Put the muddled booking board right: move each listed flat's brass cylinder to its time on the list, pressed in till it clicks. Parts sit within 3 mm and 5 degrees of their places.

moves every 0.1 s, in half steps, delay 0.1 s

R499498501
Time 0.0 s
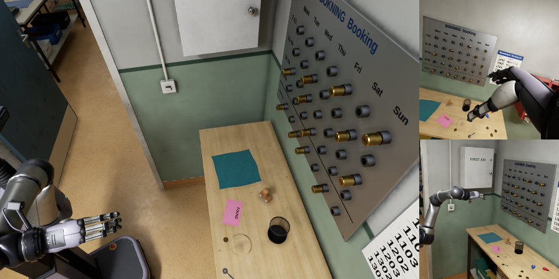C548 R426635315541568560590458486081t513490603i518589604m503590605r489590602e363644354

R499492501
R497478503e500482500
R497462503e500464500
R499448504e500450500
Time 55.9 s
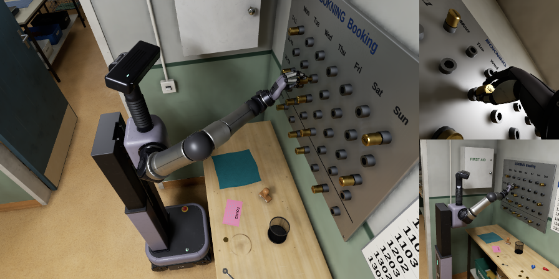C548 R569640442599503513503400502020t514524607i520555605m501556605r492534556e479649378

R530502503
R544508503
R550512500
R551514498
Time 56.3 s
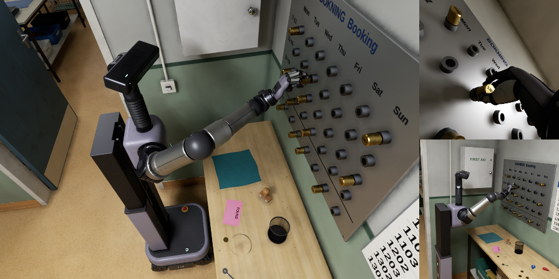C548 R572640443599503513503400503020t514523607i520555605m501555604r492534556e481650380

hold
R523508502
R494500500
R490498502
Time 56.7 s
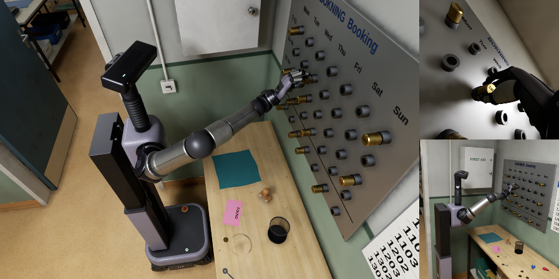C548 R574640443599502513502400502019t515523607i520555605m501555604r492534556e482651381

hold
hold
hold
R492498500t500527491i498487496m502487495e500504492
R484498499t500510498i499496499m501495498
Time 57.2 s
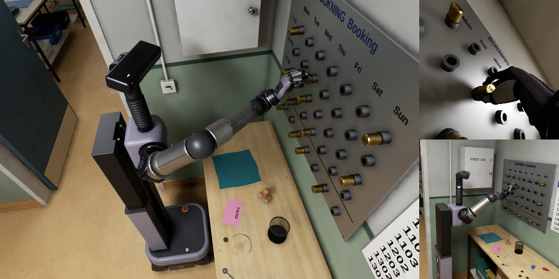C548 R574640443599503513503400502019t515524607i520555605m501556604r492534556e481650380

R462498497t500499500i500501500m500501500
R438498496t500498500i500502500m500502500
R419502504t500496500i500502500m500502500
R423510518501500499500t500496500i500503500m499503500
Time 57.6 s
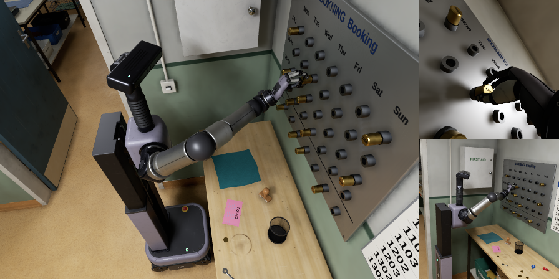C548 R570640443599504513503400502023t515522607i520558606m501558605r492534556e479649377

R445526553t499487498i500511500m501512501
R463542586501500499500t498490498m503511501
R477554613501500499500t498494498i500505500m503507500
R480558624i500499500m503499500e540526603
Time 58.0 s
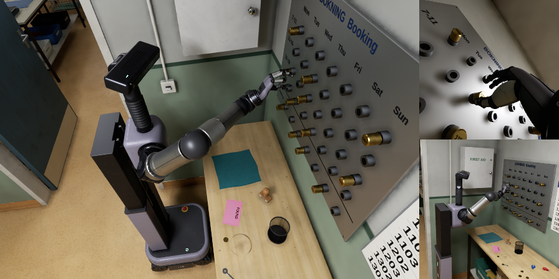C548 R558644449599503513503400502041t514513606i520566606m502567606r492534556e478647380

R483560627500500497500t499501500m502496500
R483560624500500497500t500501500
R487556616
R492550605501500499500
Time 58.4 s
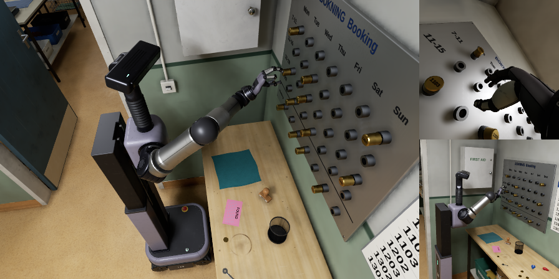C548 R556654470599501513501400501041t513512605i520566606m505566605r492534556e484652398

R511538585501500499500
R530526561
R549512535501500499500
R557504518
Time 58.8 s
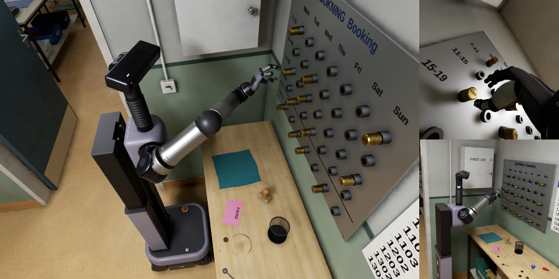C548 R557662486599501512500400500040t513512605i520565606m505565606r492534556e486660414

R550500508
R534500505
R517498502
hold
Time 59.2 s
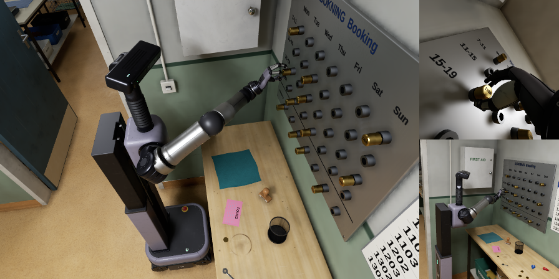C548 R566662488599500512500400500040t513512605i520565606m505565606r492534556e488666419

hold
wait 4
R497498497
hold
hold
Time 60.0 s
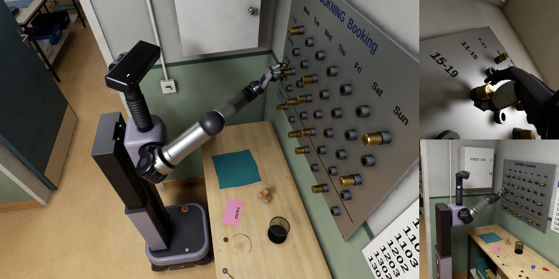C548 R567662488599500513500400500040t513512605i520565606m505565606r492534556e488666419

hold
hold
Rt501515500i498489500m498488500
Rt503528497i498485498m498485497
Ri498485497m499485496
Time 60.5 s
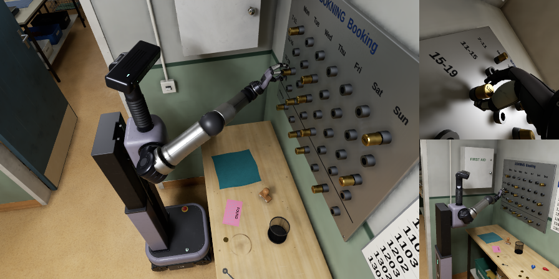C548 R567662488599500513500400500036t513515605i520563606m505563606r492534556e488666419

Rt503530492i499484495m500484493
Rt504536486i499483494m501484492
Rt503536486
Rt502537486
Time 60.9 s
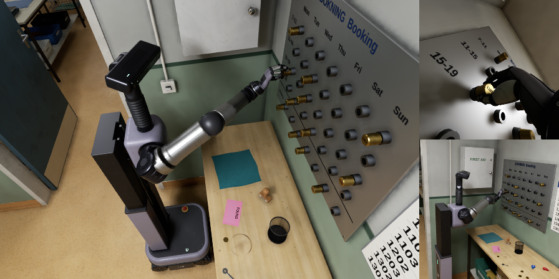C548 R567663488599501513500400500020t514523607i519556605m502555605r492534556e488666419

hold
Ri498485495
Rm502486493
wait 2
R490496502
R482494502
R470494500
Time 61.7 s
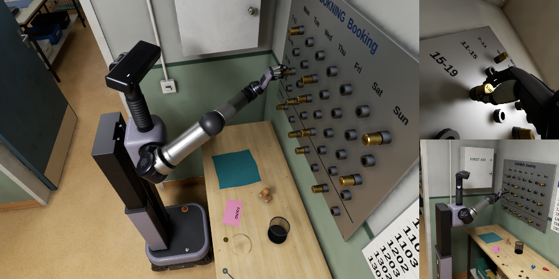C548 R567663488599501512501400500021t515523607i520557605m503556605r492534556e488666418

R453494497
R432494491
R415490483e490466469
R422482463e491460454
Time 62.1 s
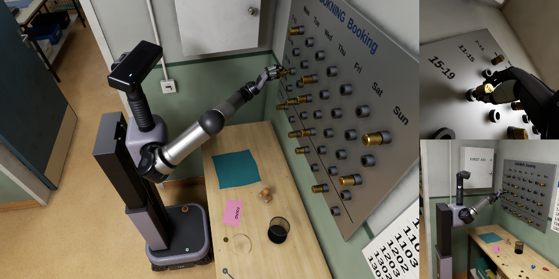C548 R560662487599500513500400500021t514524607i520557606m504557605r492534556e487662416

R449478444
R477464416
R494452396499500501500
R504442381
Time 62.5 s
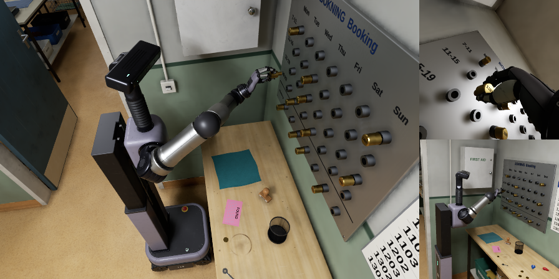C548 R552657477599500513500400500021t514524607i520557606m504557605r492534556e485655406

R510438375499500501500
R511436374
R514436374499500501500e461482381
R513436375
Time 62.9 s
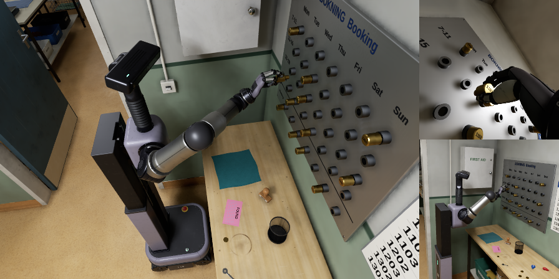C548 R554647455599501513501400501021t514524607i520557606m504557605r492534556e480647387

R513438375499500501500
R513436375
R513436375499500501500
R513436375
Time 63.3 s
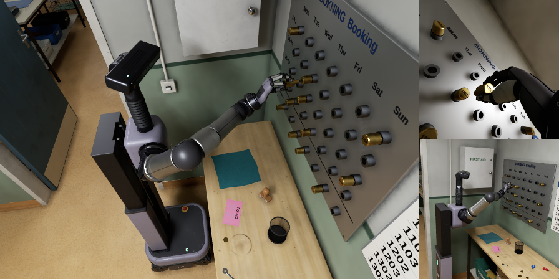C548 R557636433599502513502400502021t514524607i520557606m504557605r492534556e472646368

R514438376500500503500e452524417
R513438378e456530424
R514438382499500501500
R520444393
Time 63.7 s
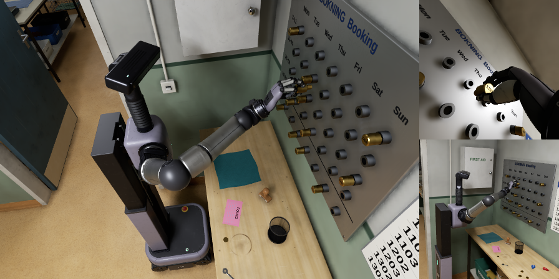C548 R559626411599503513503400502021t514524607i520557606m504557605r492534556e463649353

R530452413
R545468443
R556480470
R551490493
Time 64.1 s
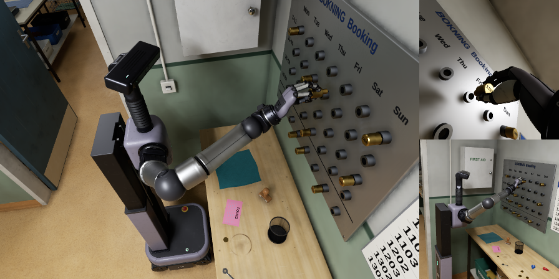C548 R567618396599503513503400503021t514524607i520557606m504557605r492534556e462653348

R537496502
R519496504
hold
hold
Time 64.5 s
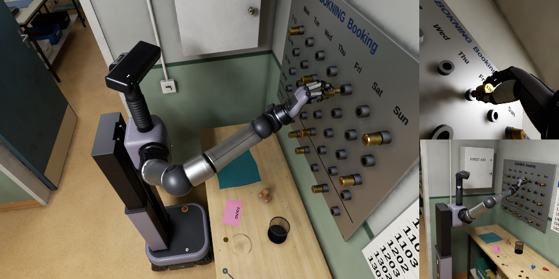C548 R572618396599504513503400503021t514524607i520557606m504557605r492534556e465653351

R497498503
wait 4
R499498504
hold
hold
hold
R500498503
R503500503
R506500503
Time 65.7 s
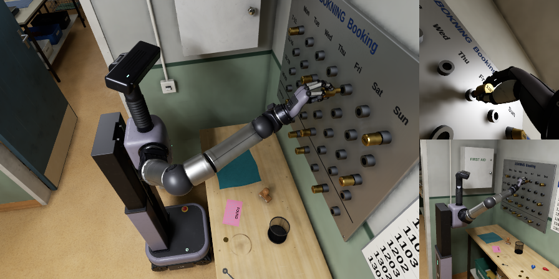C548 R572618396599503513503400502021t514524607i520557606m504557605r492534556e465653351

R507500504
R511498505
R511500505
R510500504
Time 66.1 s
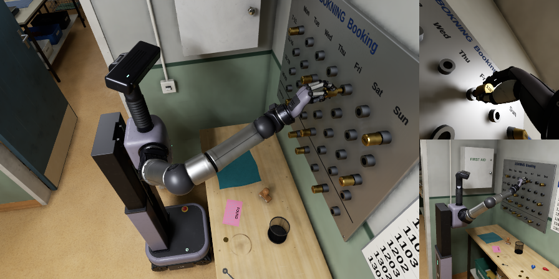C548 R574618396599503513503400502021t514524607i520557606m504557605r492534556e466653352

hold
hold
hold
R496500502
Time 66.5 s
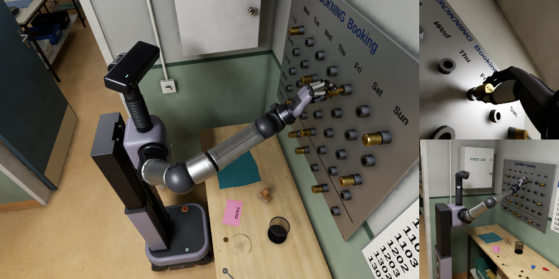C548 R574618396599503513503400502021t514524607i520557606m504557605r492534556e467653353

R487500502
R483498501
R483498501
hold
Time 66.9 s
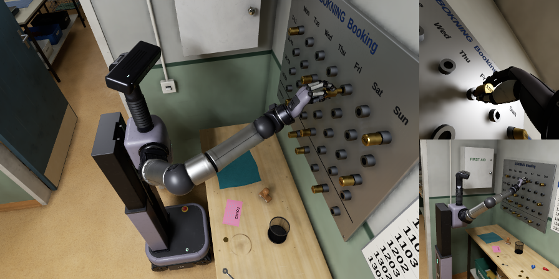C548 R573618396599503513503400502021t514524607i520557606m504557605r492534556e466653351

hold
R497498503
hold
hold
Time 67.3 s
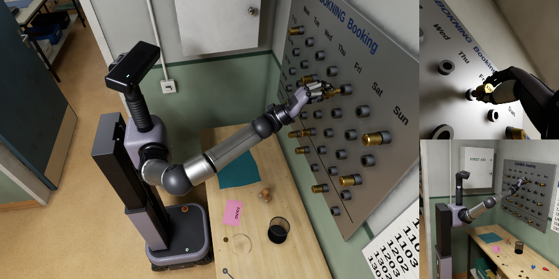C548 R572618396599503513503400502021t514524607i520557606m504557605r492534556e465653351

R500498503
R503498503
R507498504
R509498505
R511498505
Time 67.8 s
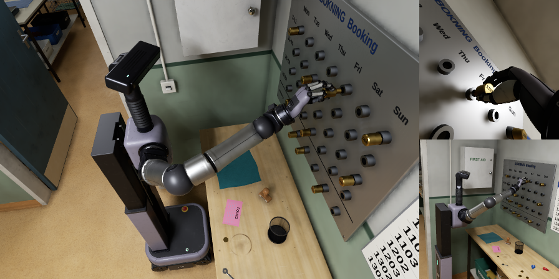C548 R573618396599503513503400502021t514524607i520557606m504557605r492534556e466653351

R511500505
R510500504
hold
hold
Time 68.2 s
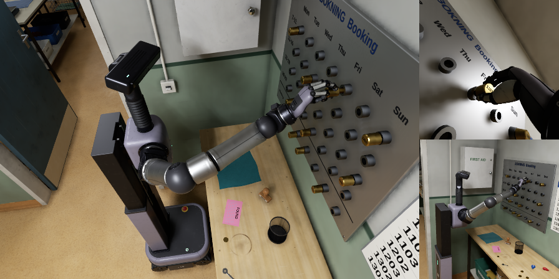C548 R575618396599503513503400502021t514524607i520558606m504557605r492534556e467653353

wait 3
R500500503
hold
hold
R507500504504500501500
R513498507509502503500
R523500508
R533506509504500501500
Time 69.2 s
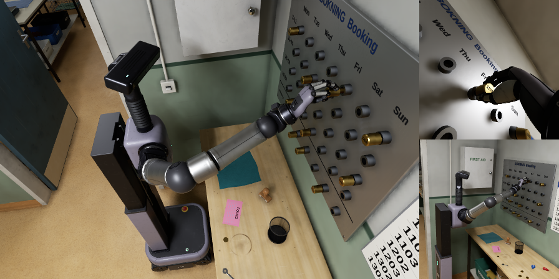C548 R575618396599503513503400500021t514524607i520558606m504557605r492534556e468653354

R546512507
R551518510
R554520510
hold
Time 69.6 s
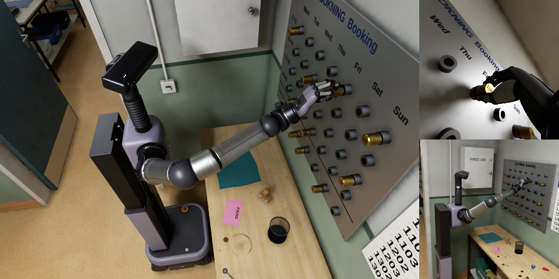C548 R579618397599503513503400498021t514524607i520557605m504557605r492534556e472653357

R523510505
R500502503e482496484
R497500503e480496481
R497498503
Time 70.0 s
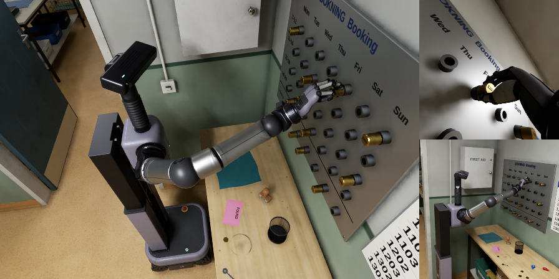C548 R579618397599503513503400498020t514524607i520557605m504557604r492534556e472653357

hold
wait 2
R496498504t500519495i499492498m501491497
R489498503t500501500i500499500m500499500
R467500500t500499500i500501500m500502500
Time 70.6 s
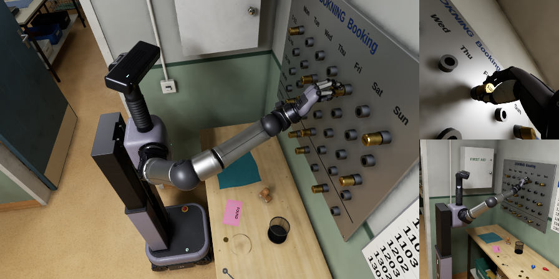C548 R579618397599504513504400498021t514524607i520557605m504557605r492534556e470653355

R445500495t500498500i500503500m500503500
R429508485499500499500t500496499i500503499m500503499
R431518471t500491499i499507500m500507500
R454544449500500497500t499487498i500511500m501511500
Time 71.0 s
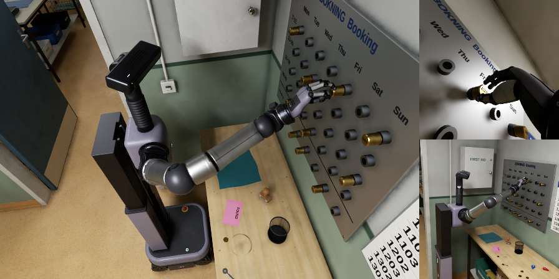C548 R572618396599504513504400498027t514522607i520561605m504561605r492534556e465653350

R481566430t499491498i500506500m501508500
R501586414499500499500t499496498i500500499m501502500
R508592406499500499500t499500499i500496500m501496500
R511596403499500499500t499501500
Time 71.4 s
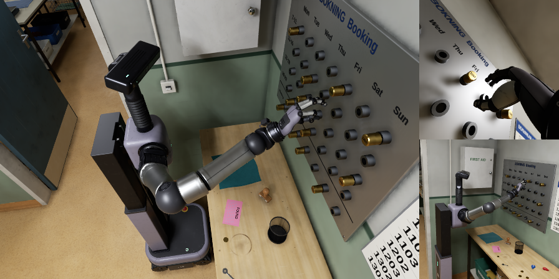C548 R566628385599502513502400498045t513511605i520568605m504570605r492534556e460662340

R511596403
R511598403499500499500t500501500
R511596403
R513590410499500499500
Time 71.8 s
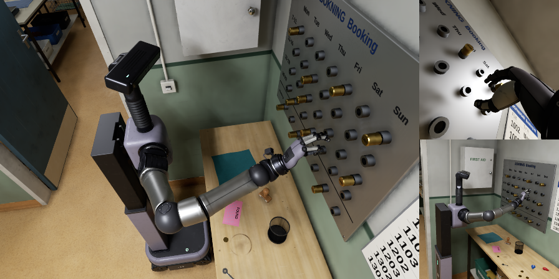C548 R569645367599501513502400499041t513512605i520565605m505566605r492534556e457675332

R517580420499500499500
R529562442
R545544463499502499500
R558522485
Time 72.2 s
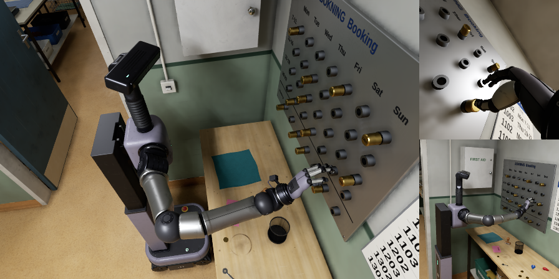C548 R572659353599501513501400500040t513513604i520565605m505566605r492534556e456682330

R562508501
R553500508
R536496509
R517496505
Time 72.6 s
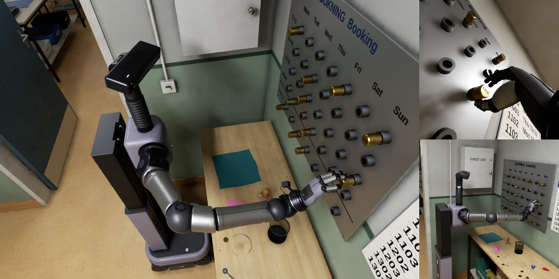C548 R582663351599500512500400500040t513513604i520565605m505566605r492534556e466678336

hold
hold
hold
R499498504
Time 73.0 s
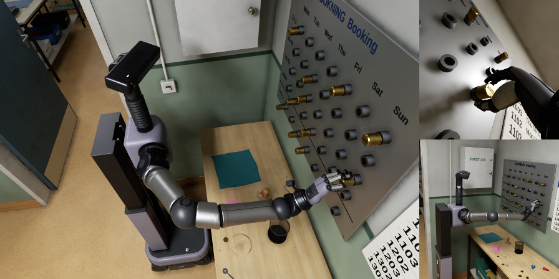C548 R584662351599500512500400500040t513513604i520565605m505566605r492534556e468677337

Rt501507500i498495500m498494500
Rt502519500i498492501m498491502
Rt503525498i499485498m498486498
Rt502522497i499484497m500485496
Rt503530491i499483495m501484493
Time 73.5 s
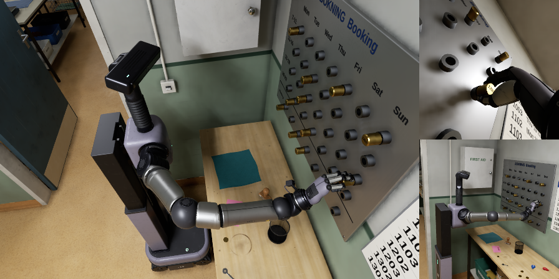C548 R584663351599501512501400500022t514523606i519558606m503558606r492534556e468677338

Rt503535487i498483494m501484492
Rt502535487i498483494m501484492
Rt501536486
hold
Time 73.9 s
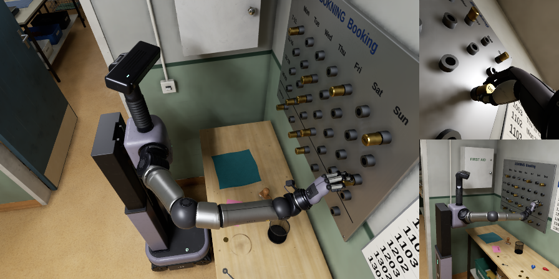C548 R584663351599501512501400500020t514523607i519556606m502556605r492534556e468677337

hold
R490496499
R482494499
R470494497
R456494497
R440492496
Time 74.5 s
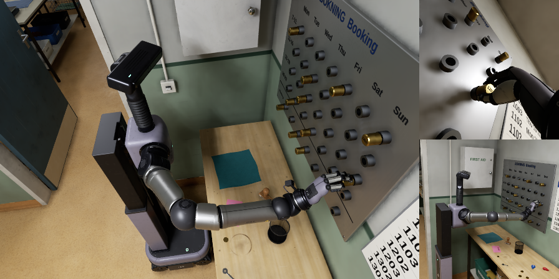C548 R584663351599501512501400500020t514524607i519557606m502556605r492534556e467677336

R431484504
R443470523500498500500
R465456549499498501500
R480436574497498503500e489492498
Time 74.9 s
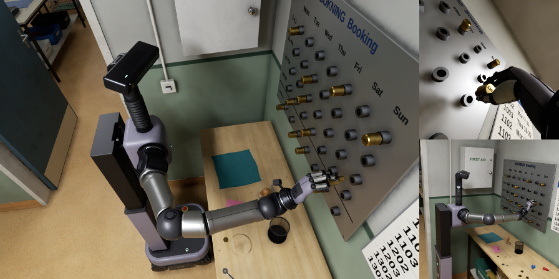C548 R573659352599501512501400500020t514524607i519557606m502556605r492534556e458681331

R483422585497498503500
R486418585497498503500
R493424578497500503500
R506442563
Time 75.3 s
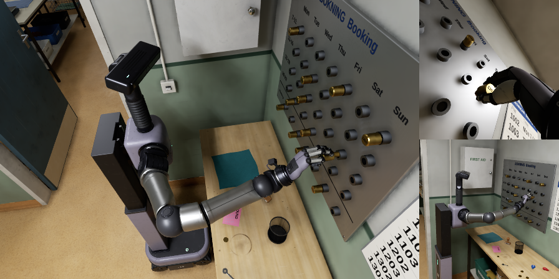C548 R570646367599503513503400501020t514524607i519557606m502556605r492534556e458675333

R520458549499500501500
R524476530
R522488515
R513496507
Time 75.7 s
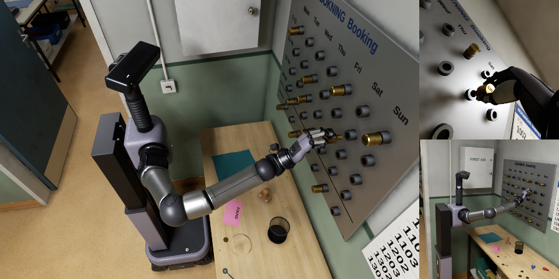C548 R574640373599504513503400502020t514524607i519557606m502556605r492534556e461670336

hold
hold
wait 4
R496496502
hold
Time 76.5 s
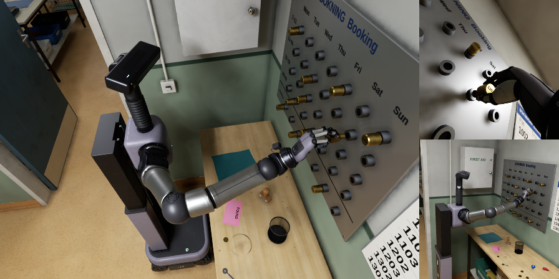C548 R575640374599504513503400502020t514524607i519557606m502556605r492534556e463669338

hold
hold
hold
R503500503
R504500504
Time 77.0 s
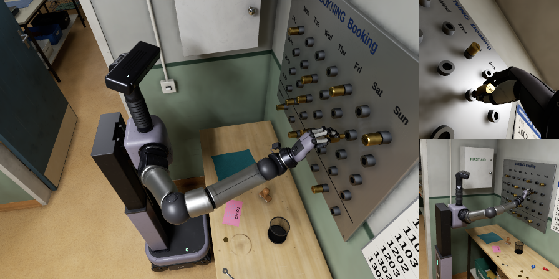C548 R575640373599504513503400502020t514524607i519557606m502556605r492534556e463669337

R509500505
R511498505
R514498505
R514498505
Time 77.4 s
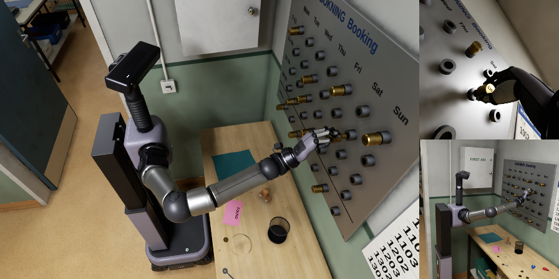C548 R577640374599504513503400502020t514524607i519557606m502556605r492534556e464669338

hold
hold
hold
R504498504500500503500
R510496504
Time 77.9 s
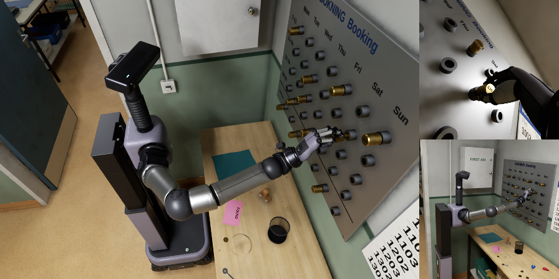C548 R578640374599503513503400502020t514524607i519557606m502556605r492534556e466668340

R520498505
R530502506
R541510509
R546514510
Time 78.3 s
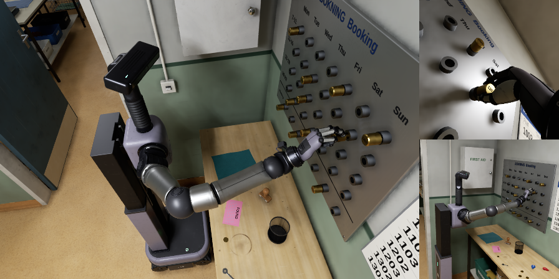C548 R580640374599505513504400502020t514524607i519557606m502556605r492534556e467667341

R546518510
hold
R517508505
R496500502
